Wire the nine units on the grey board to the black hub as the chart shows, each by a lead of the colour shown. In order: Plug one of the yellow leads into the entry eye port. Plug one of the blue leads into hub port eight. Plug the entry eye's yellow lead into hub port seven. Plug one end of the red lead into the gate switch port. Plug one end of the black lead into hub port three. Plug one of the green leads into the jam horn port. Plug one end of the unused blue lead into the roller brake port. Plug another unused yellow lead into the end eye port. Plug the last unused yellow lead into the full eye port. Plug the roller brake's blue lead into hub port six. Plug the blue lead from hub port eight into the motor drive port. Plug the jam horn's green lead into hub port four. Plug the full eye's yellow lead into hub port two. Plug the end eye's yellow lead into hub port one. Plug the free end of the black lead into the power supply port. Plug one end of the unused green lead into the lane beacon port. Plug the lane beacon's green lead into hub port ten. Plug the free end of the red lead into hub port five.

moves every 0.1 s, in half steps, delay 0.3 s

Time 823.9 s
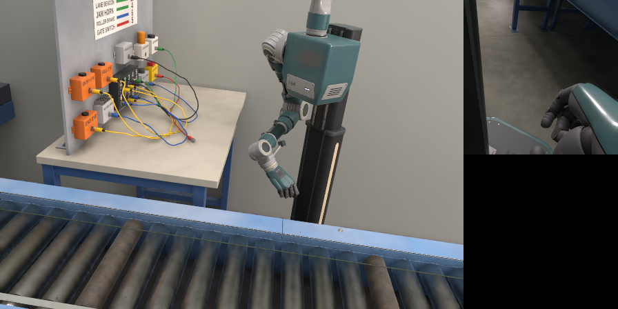C525 R576711606528593524564500423013t517527607i518567608m506543574r490540566l479539559e585644676

R500544500e500542500
R500542500e500542500
R501540498e500542500
R501542498e500542500
R500542497e500542500
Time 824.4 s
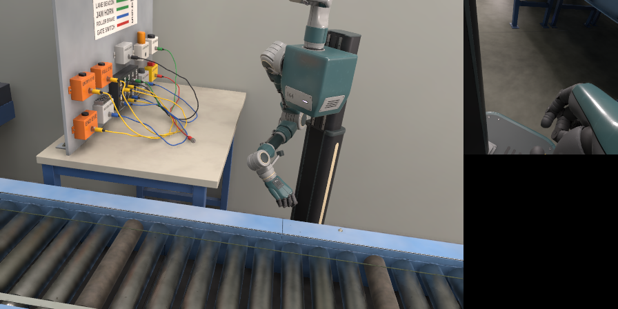C525 R576722606528593524564500423013t517527607i518567608m506543574r490540566l479539559e585655676

R498544499e500542500
R500544500e499542502
R501542498e499542502
R501540498e500542500
R500542497e500542500
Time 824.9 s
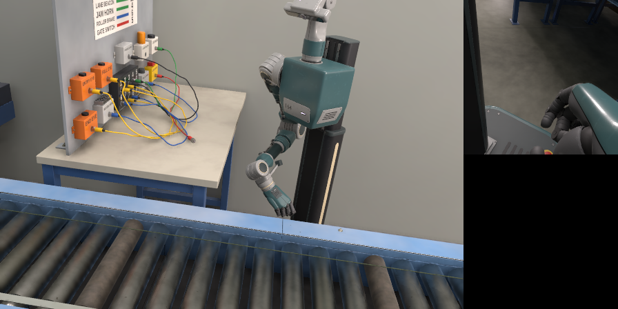C525 R576733606528593524564500423013t517527607i518567608m506543574r490540566l479539559e585666676

R500542500e500542500
R500540500e500542500
R500542500e500542500
R500544497e500542500
R500544497e500542500
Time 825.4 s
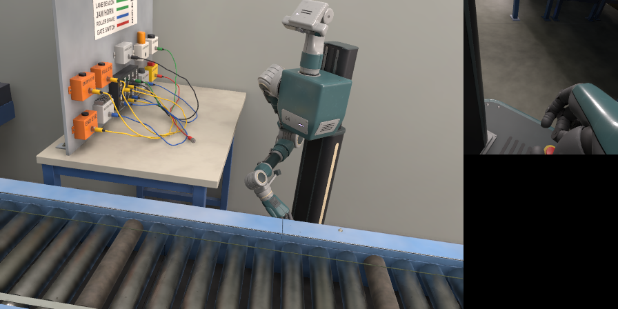C525 R576744606528593524564500423013t517527607i518567608m506543574r490540566l479539559e585677676

R501542498e500542500
R500540500e500542503
R500540500e500542503
R500544500e500544500
R501546498e500544500
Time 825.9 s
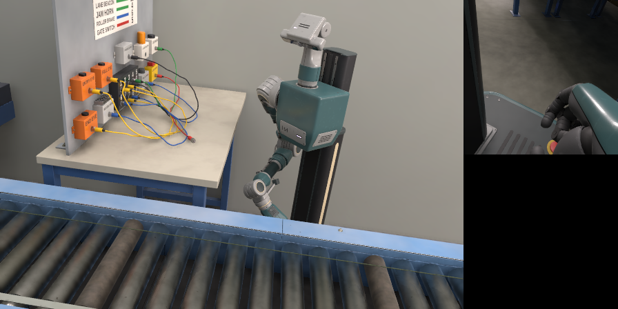C525 R576755606528593524564500423013t517527607i518567608m506543574r490540566l479539559e585688676

R501544498e500544500
R500542497e500544500
R500540500e500544500
R498536499e502542501
R500528500e503536502
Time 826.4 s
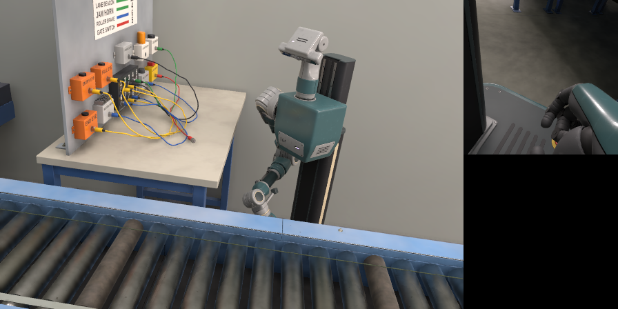C525 R576766606528593524564500423013t517527607i518567608m506543574r490540566l479539559e585700676

R501520498e502524501
R501512498e500512500
hold
hold
R496506502501500498500
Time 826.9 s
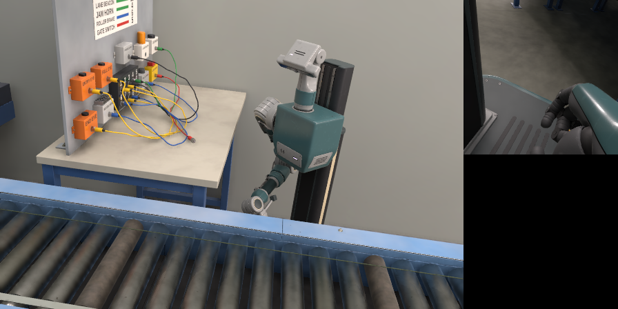C525 R576773606528593524564500423013t517527607i518567608m506543574r490540566l479539559e585707677

R477534510504500495500e447516513
R455562523508500489500e403528519
R440578532511502486500e402530506
R439580531511502486500e428526483
R441580528510502487500
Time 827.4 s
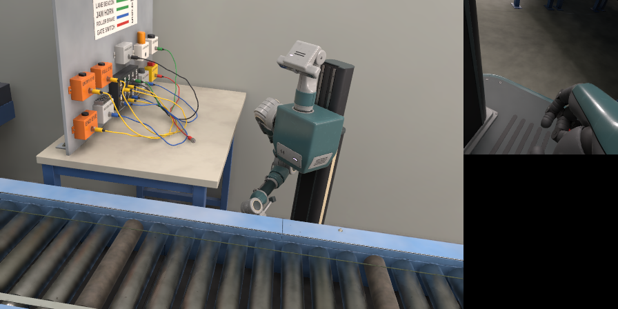C525 R574778607530592525564500424013t517527607i518567608m506543574r490540566l479539559e575711679

R444576528510502487500
R453562525510502490500
R467546517508500493500
R484524508
R493508502500500500500
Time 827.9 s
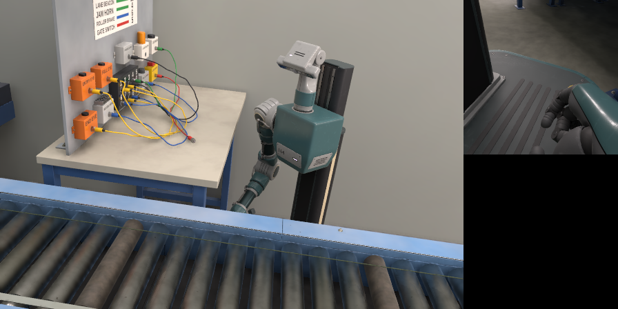C525 R559798615542584533563499422013t517527607i518567608m506543574r490540566l479539559e559717672

hold
hold
hold
hold
R527520521493502510500
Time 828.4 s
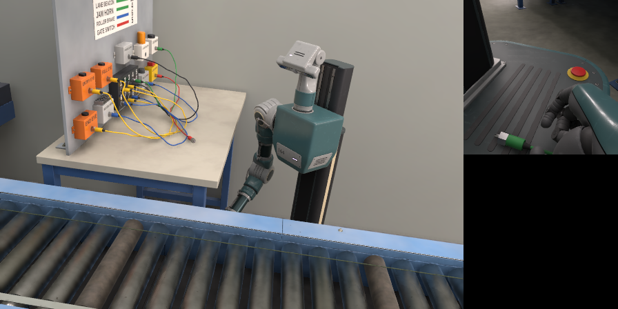C525 R555802617544583535563500422013t517527607i518567608m506543574r490540566l479539559e556718670

R548538539487504517500
R543538536490502513500
R516528512
R503518500499500502500
R500510500
hold
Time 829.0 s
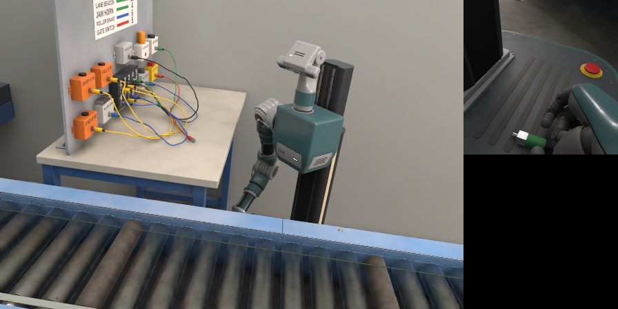C525 R562808622538588529562500421013t517527607i518567608m506543574r490540566l479539559e562715675

hold
hold
Rt500505500i500495500
hold
Ri500495500
Ri501495500
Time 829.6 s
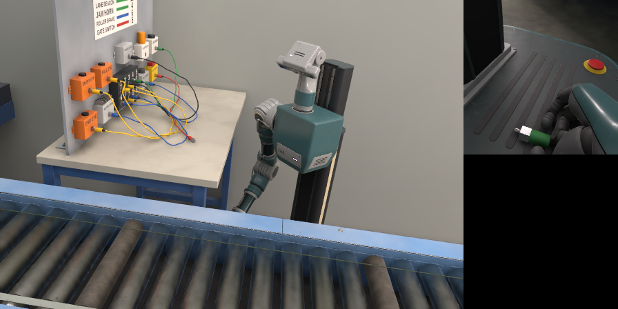C525 R562810622537588529562500421012t517528607i518566608m506543574r490540566l479539559e562715674

Rt500501500i500495500
Rt501502500i501495500
Rt500503500i500495500
Rt500500499i500498499
Rt500504497i501495496m500500498r500500498l500500499
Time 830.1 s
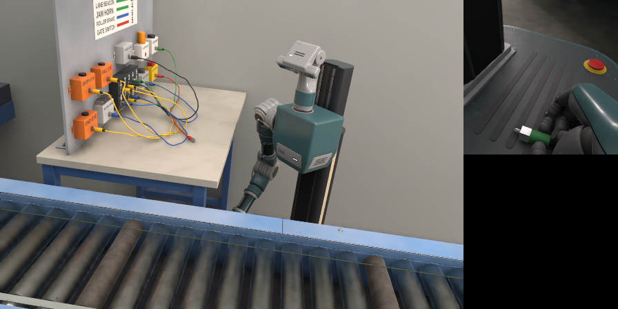C525 R562810622537588529562500421003t517533607i518558608m506543574r490540566l479539559e562715674

Rt501508495i502491494m500500497r500500497l501500497
Rt501510495i502491494m500500497
Rt500506497i501494497m500500497r500500497l501501497
Rt500504497i501495497m500500497r500500497l501500497
R501498498m500500497
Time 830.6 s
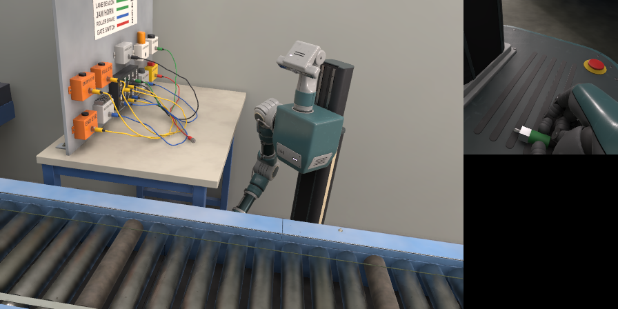C525 R562810622537588529562500421003t518533607i518558608m506543572r490540564l479539557e562715674

R501494498m500500497r500500497l500500498
R500488500m500500497l500500498
R500478500
R505462496m500500497r500501498l500501498
R510448490499498502500e523486523
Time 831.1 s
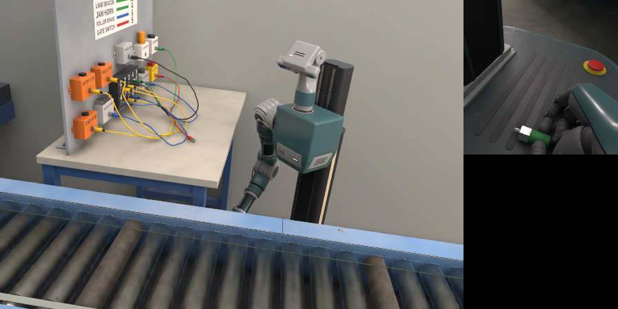C525 R562809622537588529562500421003t518533606i518558608m506543567r490540560l479539553e562715675

R519434479496498505500
R529426469495498506500m500501499r500501499l500501499
R534424463495498506500
R536426459496498505500m500501499r499501499
R538428456496498505500t500505497i501493496m500501499r499501499l500501500
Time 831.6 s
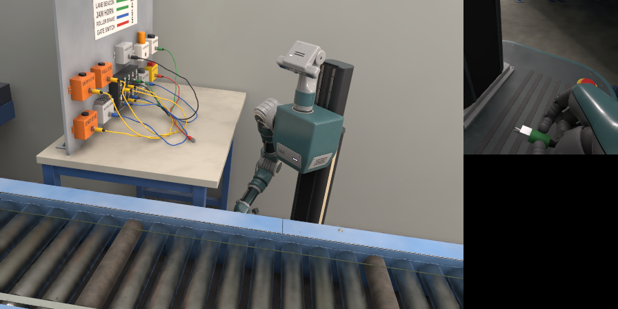C525 R565795618534590527563500422003t518533606i518558608m506544564r490541557l479541551e568711681

R538432456496498505500t500506497i501492496e535492497
R534442463496498505500t500505497i501493496r500501499
R526456469496498505500t500504498i501494497r500501499
R515476484
R505492494500500500500
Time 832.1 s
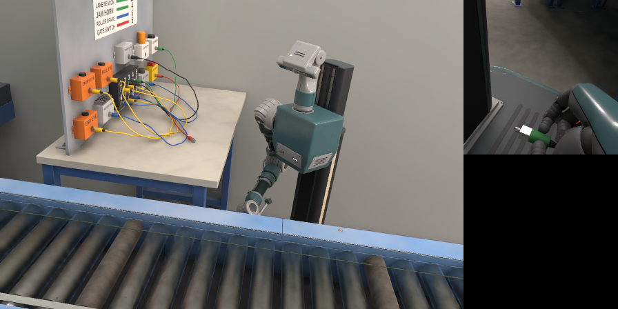C525 R574777608529593524564500423004t518533607i518558608m506545563r490542556l478542551e576709682

hold
hold
hold
hold
hold
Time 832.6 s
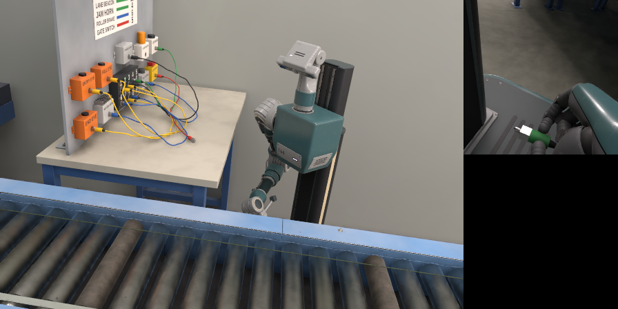C525 R576774606528593524564500423004t518533607i518558608m506545563r490543556l478542551e578708681

hold
hold
hold
hold
hold
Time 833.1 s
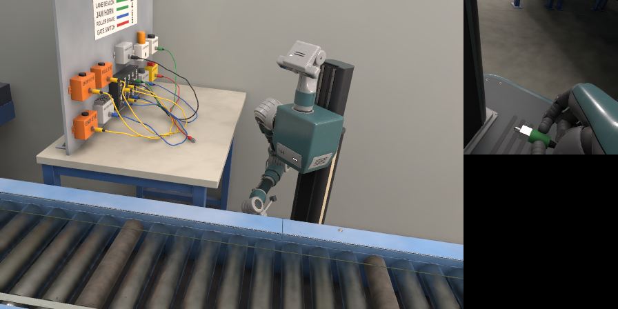C525 R576774606528593524564500423004t518533607i518558608m506545563r490543556l478542551e578708681

hold
hold
hold
hold
R500498500
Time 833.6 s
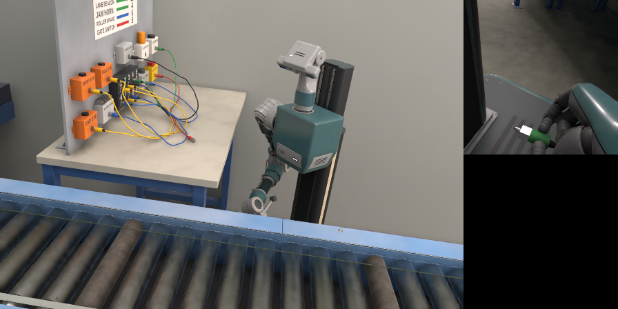C525 R576774606528593524564500423004t518533607i518558608m506545563r490543556l478542551e578708681

R500494500e503492500
R500486500e503484500
R501478498e500476500
R501470498e500470500
R501464498e500462500
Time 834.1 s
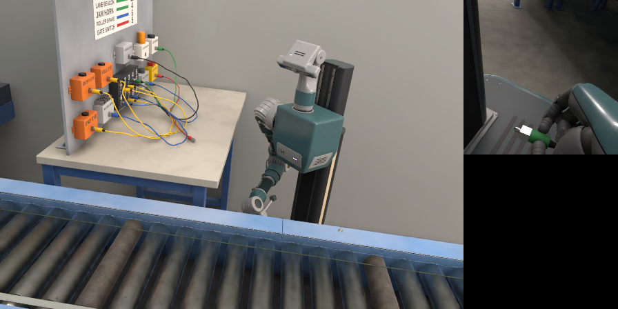C525 R576772606528593524564500423004t518533607i518558608m506545563r490543556l478542551e578707681

R500458500e500458500
R500452500e499456502
R498446499e500456503
R501452498e499456502
R501456498e500456500
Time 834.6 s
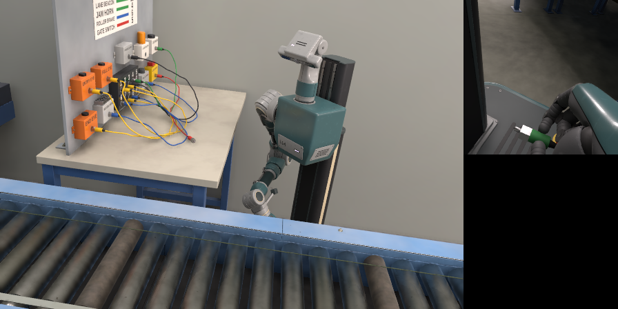C525 R576762606528593524564500423004t518533607i518558608m506545563r490543556l478542551e578697682

R500458500e500456500
R498458499e500456500
R500454500e499456502
R501456498e500456500
R501456498e500456500
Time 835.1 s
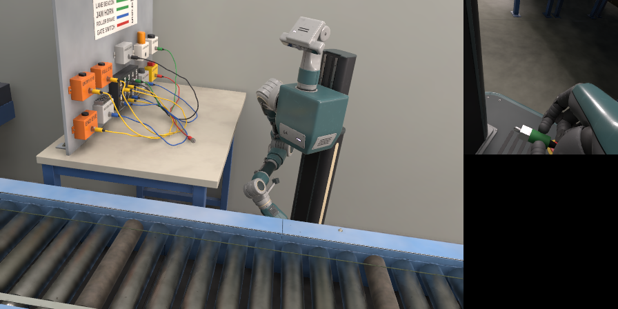C525 R576750606528593524564500423004t518533607i518558608m506545563r490543556l478542551e578686682

R501460498e500456500
R498458499e500456500
R500458500e500456500
R501454498e499456502
R501456498e499456502
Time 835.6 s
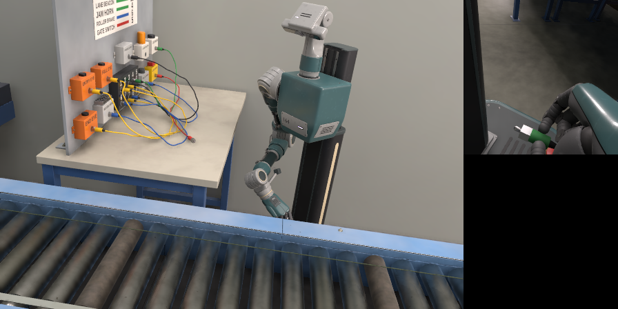C525 R576738606528593524564500424004t518533607i518558608m506545563r490543556l478542551e578674682

R498458499e500456500
R498456499e500456500
R501456498e500456500
R501458498e500456500
R501458498e500456500
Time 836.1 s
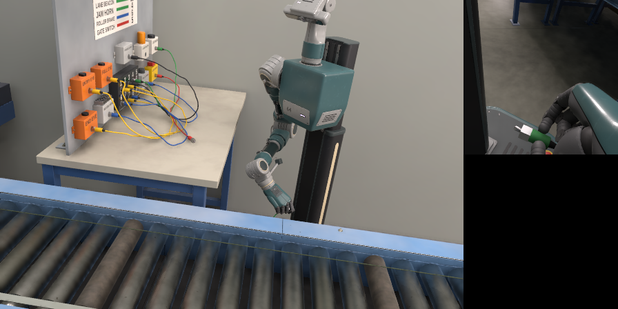C525 R576727606528593524564500423004t518533607i518558608m506545563r490543556l478542551e578663682

R498456499e500456500
R501454498e499456502
R500458500e499456502
R501458498t499504497e500456500
R498456499e500456500
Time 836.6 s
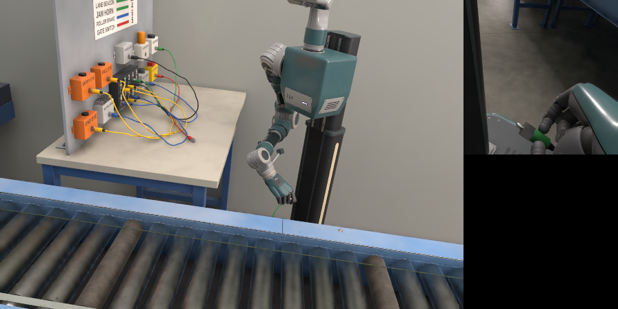C525 R576715606528593524564500423004t518533607i518558608m506545563r490543556l478542551e578651682

R500454497e500456500
R501456498e500456500
R501458498e500456500
R500458500e500456500
R498456499e499456502
